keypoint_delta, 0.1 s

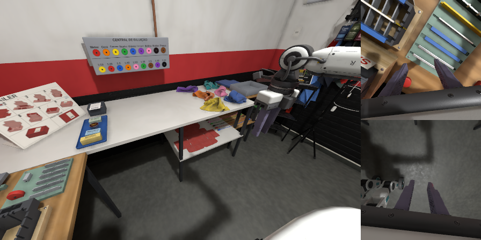R 313 303 366, 0 100 0, 93 0 37, 35. L -656 426 -222, 0 100 1, 92 0 -38, 71. Base. Head -26 34. Camera 545, 0 56 83, 100 0 0

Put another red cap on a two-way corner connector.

R500500500 L454511480496500493501499504 B500500500
